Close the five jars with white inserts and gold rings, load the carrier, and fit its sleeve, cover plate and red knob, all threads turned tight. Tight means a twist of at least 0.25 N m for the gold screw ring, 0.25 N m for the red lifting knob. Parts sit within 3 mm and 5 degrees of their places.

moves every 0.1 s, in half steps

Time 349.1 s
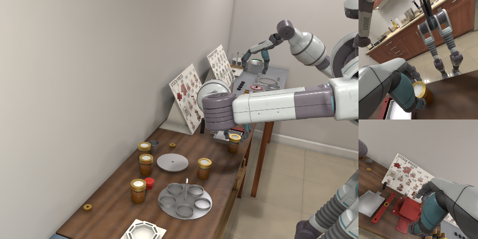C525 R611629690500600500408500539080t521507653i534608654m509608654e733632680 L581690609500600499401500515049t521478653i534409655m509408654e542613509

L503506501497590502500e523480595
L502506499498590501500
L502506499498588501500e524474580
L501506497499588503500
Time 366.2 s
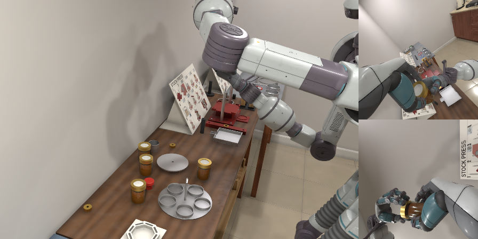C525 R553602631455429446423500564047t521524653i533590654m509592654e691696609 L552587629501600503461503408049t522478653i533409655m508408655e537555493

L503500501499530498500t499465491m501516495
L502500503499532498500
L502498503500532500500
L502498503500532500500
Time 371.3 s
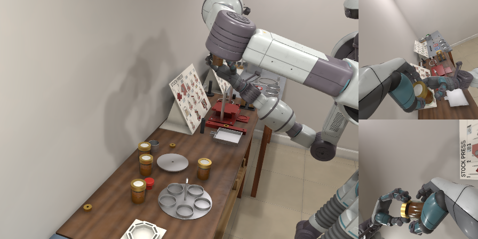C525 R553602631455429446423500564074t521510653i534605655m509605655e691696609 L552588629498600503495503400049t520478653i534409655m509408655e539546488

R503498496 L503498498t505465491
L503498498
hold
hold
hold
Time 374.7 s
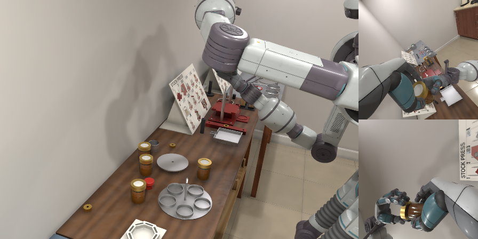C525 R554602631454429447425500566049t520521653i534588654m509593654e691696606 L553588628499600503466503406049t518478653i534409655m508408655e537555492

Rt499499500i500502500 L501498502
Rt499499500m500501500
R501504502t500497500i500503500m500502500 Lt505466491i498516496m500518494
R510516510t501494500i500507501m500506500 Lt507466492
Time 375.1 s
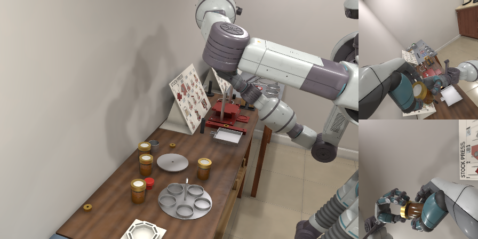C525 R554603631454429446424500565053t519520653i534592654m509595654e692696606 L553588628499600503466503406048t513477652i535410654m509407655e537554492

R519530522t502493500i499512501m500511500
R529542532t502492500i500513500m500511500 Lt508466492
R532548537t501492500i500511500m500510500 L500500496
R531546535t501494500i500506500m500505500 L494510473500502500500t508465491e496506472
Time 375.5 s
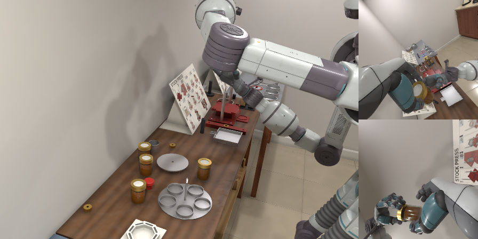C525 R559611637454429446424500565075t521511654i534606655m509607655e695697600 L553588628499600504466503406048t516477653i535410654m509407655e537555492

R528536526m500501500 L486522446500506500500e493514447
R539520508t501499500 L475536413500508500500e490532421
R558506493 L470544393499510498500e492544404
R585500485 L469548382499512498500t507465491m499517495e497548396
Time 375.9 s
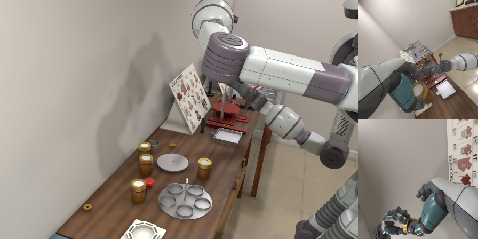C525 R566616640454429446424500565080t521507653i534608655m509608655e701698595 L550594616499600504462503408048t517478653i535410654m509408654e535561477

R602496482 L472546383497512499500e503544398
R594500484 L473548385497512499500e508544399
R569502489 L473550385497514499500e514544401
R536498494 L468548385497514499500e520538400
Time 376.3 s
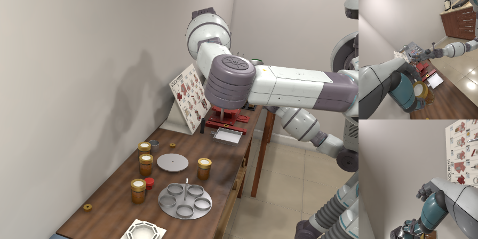C525 R586616637454430446424500565080t521507653i533608655m509608655e718695587 L544605589499600503453503412049t520478653i535409654m509408654e537570455

L467550383497512499500e525536404
L468552385497512499500e528536407
L468548385497512499500e532532409
L470548384497512499500e535530414
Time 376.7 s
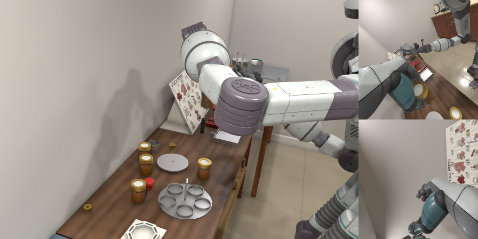C525 R587616637454429446424500565080t521507653i533608655m509608655e718695586 L537616565500600503446502416049t520478653i535409654m509408654e543578435

L472550383497512499500e539528417
L470548384497512499500e541522422
L470550384497512499500t506464491i497517496e543518426
L470550384497512499500e544518430
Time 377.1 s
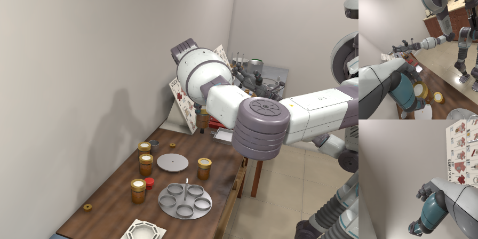C525 R588615637454429446424500565080t521507653i533608655m509608655e718695586 L531626540500600502439502421049t520478653i535409654m509408654e552583418

L471554386497512499500e543518437
L470558388497512499500e542516445
L470564393497512502500e541514450
L473576398496512500500e536516457
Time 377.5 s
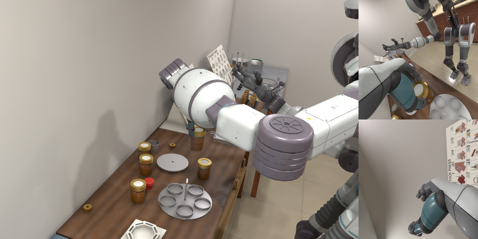C525 R588615637454429446424500565080t521507653i533608655m509608655e718695586 L526637520500600502433502426049t522478653i534409654m509409654e562587405

L475584406497510499500e531518465
L478594419498508501500e527518471
L481604433498506501500
L486612450498506501500
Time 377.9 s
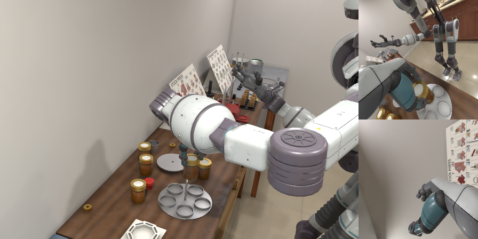C525 R588615637454429446424500565080t521507653i533608655m509608655e718695586 L521658500500600501428501431049t522478653i534409654m509409654e568591399

L491612466
L495588482498502501500
L498560492e497514506
L499532498
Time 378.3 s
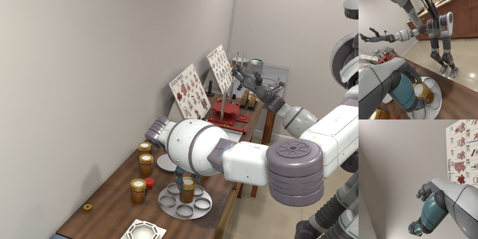C525 R587616637454429446424500565080t521507653i533608655m509608655e718695586 L520678495500600500426501432049t522478653i534409654m509409654e568597399

L503518501
hold
hold
L499498498t502464491i497518496m500515495
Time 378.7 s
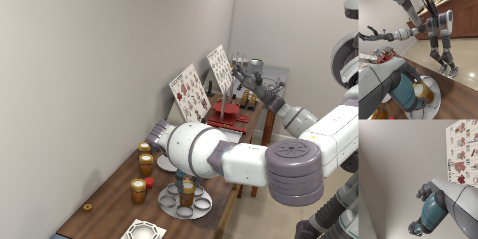C525 R588616637454429446424500565080t521507653i533608655m509608655e718695586 L520680495500600500426500432049t522478653i534409654m509409654e568598400

hold
hold
hold
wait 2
R498502501 L498498501
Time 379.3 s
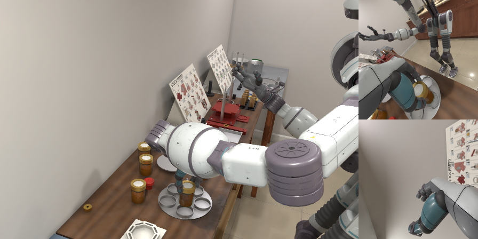C525 R588616637454429446424500565080t521507653i533608655m509608655e718695586 L520680494500600500426500432049t522478653i534409654m509409654e568598400

hold
hold
hold
L499512498502500499500
L496526497503500498500
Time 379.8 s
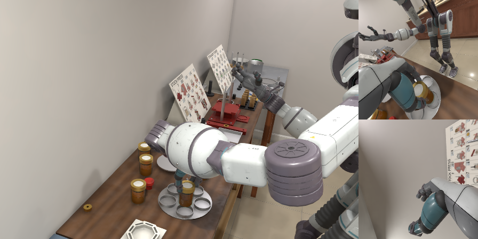C525 R587616637454429446424500565080t521507653i533608655m509608655e718695586 L519681494500600501426500432049t521478653i534409654m509409654e568598400

L498540497503500496500
L497542499
L500538500
L500526500
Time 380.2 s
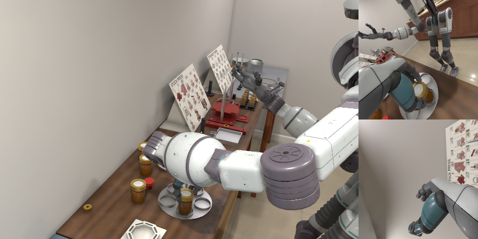C525 R587616637454429446424500565080t521507653i533608655m509608655e718695586 L519689494502600502426503432049t521478653i534409654m509409654e567602402

L500514500
L500506500
hold
hold
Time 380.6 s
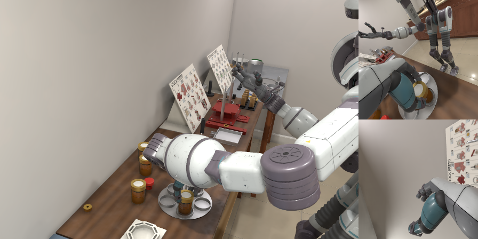C525 R588616637454429446424500565080t521507653i533608655m509608655e718695586 L519691494502600502426502432049t522478653i534409654m509409654e567602402

L498500501
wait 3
L500498500
hold
hold
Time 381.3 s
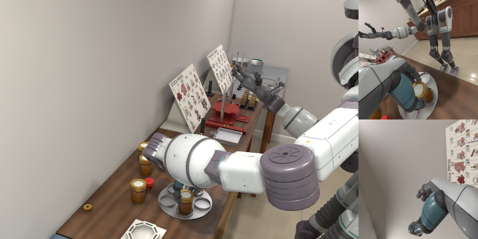C525 R587616637454429446424500565080t521507653i533608655m509608655e718695586 L519690494502600502426502432049t522478653i534409654m509409654e567602402

hold
Lt502466491i498517496m500514496
L500500500t501483497i499508498m500507498
Lt501500500i499500500m500501500
Lt500501500i500499500m500499500
hold
Lt499500500i500499500m500499500
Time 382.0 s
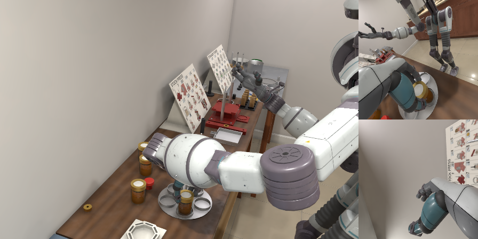C525 R587616637454429446424500565080t521507653i533608655m509608655e718695586 L519690494502600502426502432054t522481653i534406655m508407654e567602402

Lt500501500i500499500m500499500
Lt500505500i500495500m500495500
Lt500507500i499491500m500490500
Lt500507500i499490500m500490500
Lt500504500i500494500m500494500
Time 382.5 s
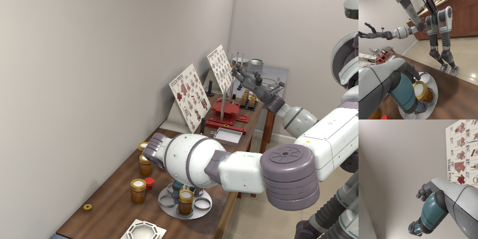C525 R587616637454429446424500565080t521507653i533608655m509608655e718695586 L519690494502600502426502432068t522487653i533398655m509398655e567602402

Lt500501500i500498500m500499500
hold
L498484501
L498456501
L468444509
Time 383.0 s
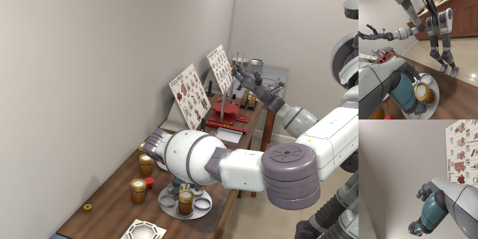C525 R587616637454429446424500565080t521507653i533608655m509608655e718695586 L519686494502600502426502432071t522488653i534396655m509397655e567601401

L425454521498500501500
L388476537498500501500e438504578
L371492544e429506599
L368502546498500501500e430510612
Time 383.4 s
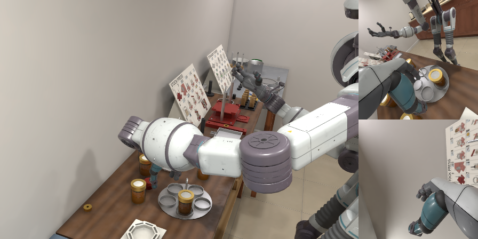C525 R587616637454429446424500565080t521507653i533608655m509608655e718695586 L495680501502600501426502432071t522488653i534396655m509397655e557601415

L369504545497500504500e433512622
L397508537e447510607
L434516525497500504500e466510576
L463520511
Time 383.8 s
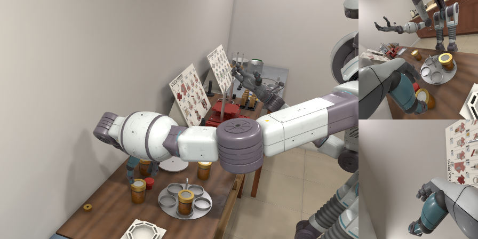C525 R587616637454429446424500565080t521507653i533608655m509608655e718695586 L477682508501600501426501433071t522488653i533396655m509397655e546604436

L480516504
L489506501
hold
hold
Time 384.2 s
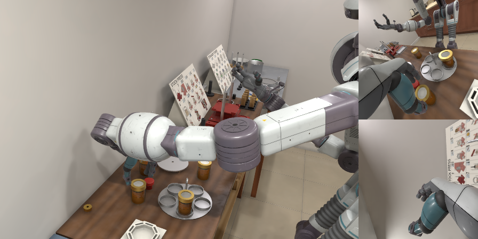C525 R587616637454429446424500565080t521507653i533608655m509608655e718695586 L475684508500600500426500433071t522488653i533396655m509397655e544605440

hold
hold
L500518500
L499534503
L499542503
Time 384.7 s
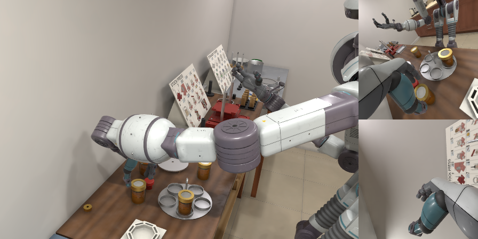C525 R587616637454429446424500565080t521507653i533608655m509608655e718695586 L475687508500600500426500432071t522488653i533396655m509397655e544607440

L498534501
L500520500
hold
hold
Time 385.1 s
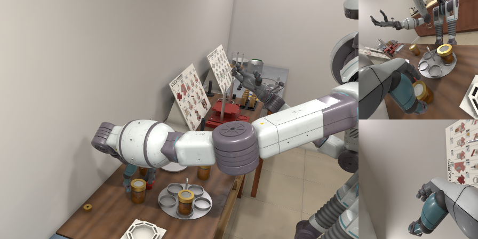C525 R587616637454429446424500565080t521507653i533608655m509608655e718695586 L475692509500600500426500433071t522488653i533396655m509397655e544609442

hold
Lt500498500i500502500m500502500
Lt500494500i500505500m500505500
Lt500491500i500508500m500508500
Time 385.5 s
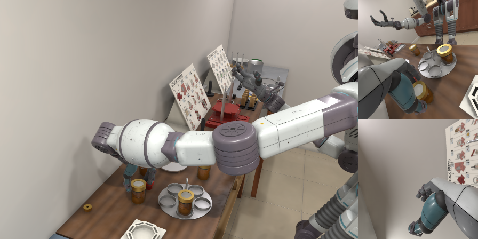C525 R587616637454429446424500565080t521507653i533608655m509608655e718695586 L475692508500600500426500433064t522484653i533399655m509400655e544609442

Lt500489500i500510500m501510500
Lt500489500i500511500m501511500
Lt500500499i500500499m500500499
Lt500491498i500502499m499503498
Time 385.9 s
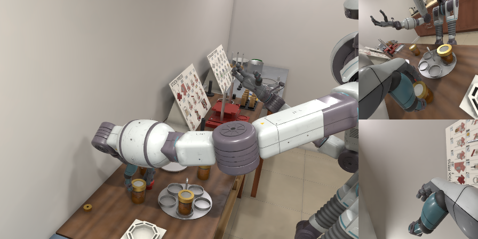C525 R587616637454429446424500565080t521507653i533608655m509608655e718695586 L475692508500600500426500433054t522481653i534406654m509406655e544609442

Lt501480496i499506498m499507497
L500496500t502475496i499510499m500511498
L500470500t502477496i499511499m500511497
L507442501500498500500t502476495i499514498m500514497e502468474
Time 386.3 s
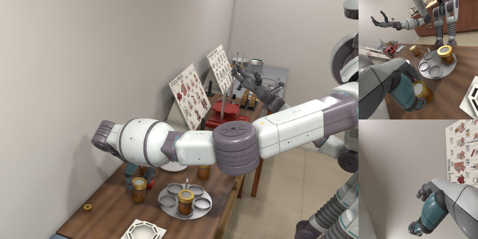C525 R587616637454429446424500565080t521507653i533608655m509608655e718695586 L475689508500600500426500432051t522477653i534406654m509406654e545609441

L540428498500492500500e518460433
L582438496500486500500e538468399
R503500498 L612462493500482500500t502475495e554480383
L618482494502480499500e558486390
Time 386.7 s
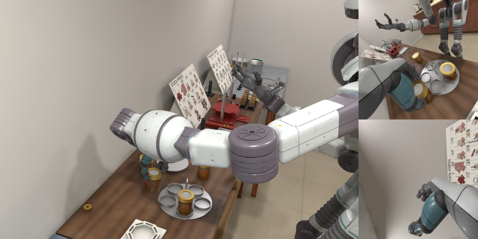C525 R587616637455429446424500565080t521507653i533608655m509608655e718695586 L488678508499600499432498426050t522477653i534406654m509407654e551601423

L593504494503484496500e548496421
L555512497503490496500
L526512502
L513512502501498497500
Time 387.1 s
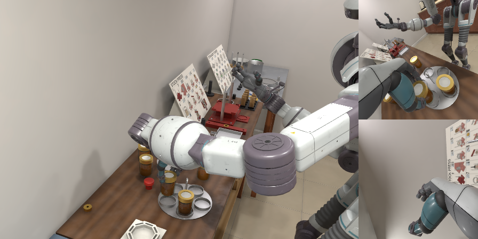C525 R587616637454429446424500565080t521507653i533608655m509608655e718695586 L502680507500600500439500421050t522477653i534407654m509407654e558601412

L506504499
L503498498
hold
hold
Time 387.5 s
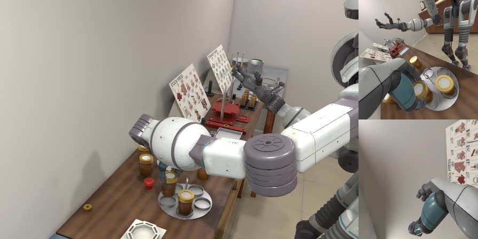C525 R587616637454429446424500565080t521507653i533608655m509608655e718695586 L503680507500600500439500421050t522477653i534407654m509407654e559601412

hold
hold
hold
L499512498
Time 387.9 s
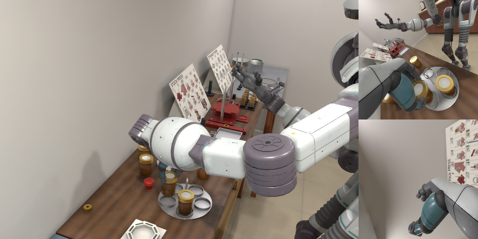C525 R587616637454429446424500565080t521507653i533608655m509608655e718695586 L503680507500600500439500421050t522477653i534407654m509407654e559602412

L498526497502500499500
L500540496
L498542497503500501500
L499538498
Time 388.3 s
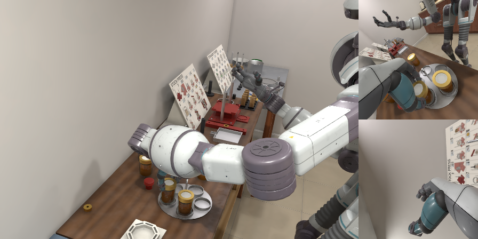C525 R587616637454429446424500565080t521507653i533608655m509608655e718695586 L503688507501600501439501421050t522477653i534407654m509407654e559605413

L500528500
L501512502500500500500
L500506500
hold
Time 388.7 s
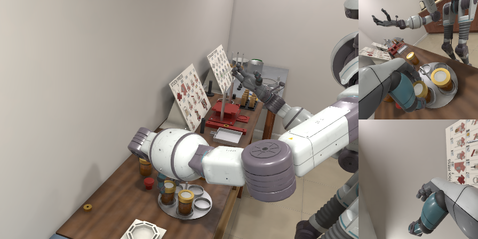C525 R588616637454429446424500565080t521507653i533608655m509608655e718695586 L503691507501600502439502421050t522477653i534407654m509407654e559607413

hold
L498500501
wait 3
L500498500
hold
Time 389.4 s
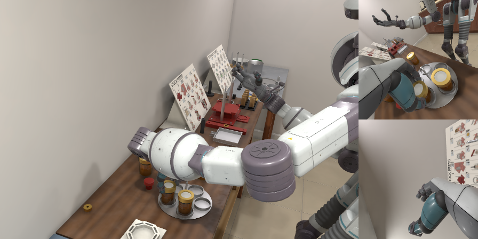C525 R587616637454429446424500565080t521507653i533608655m509608655e718695586 L503691507501600501439502421050t522477653i534407654m509407654e559607414

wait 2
Lt501476495
L500500500t500488498i499506499m500506498
Lt500501500i500499500m500500501
Lm500499500
Li500499500
Lt500500499i500499500m500499499
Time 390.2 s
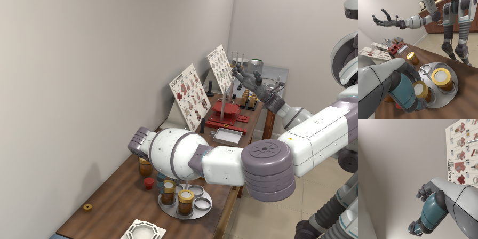C525 R587616637454429446424500565080t521507653i533608655m509608655e718695586 L503691507501600502439502421054t522480653i534405654m509405655e559607414

Lt500501500i500499500m500499500
Lt500505500i500495500m500495500
Lt499509500i500491500m500492500
Lt499507500i500493500
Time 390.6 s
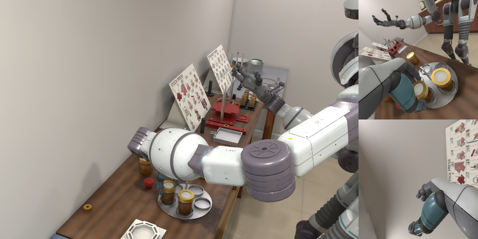C525 R587616637454429446424500565080t521507653i533608655m509608655e718695586 L503691507501600502439502421063t522484653i534400654m509400655e559607414

Lt499504500
hold
hold
L501488502t500499500
L499466503
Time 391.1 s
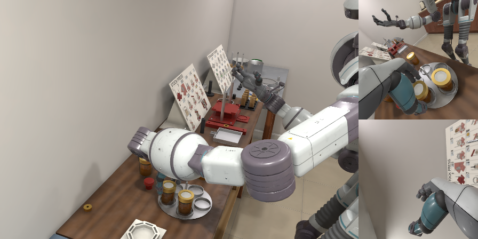C525 R587616637454429446424500565080t521507653i533608655m509608655e718695586 L503690507501600501439502421071t521488653i534396654m509396654e559606413

L488452527500496500500
L470454565500492500500
L452468595498490501500e453498572
L444484606498490501500e450500587
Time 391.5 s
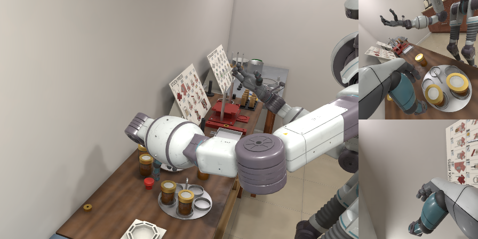C525 R588616637454429446424500565080t521507653i533608655m509608655e718695586 L497681518501600501443501418070t521487653i534396654m509396654e554605421

L445494611498490501500e452506595
L446498610498488501500e457508599
L447502607498488501500e462508601
L448502604501488502500e468506603
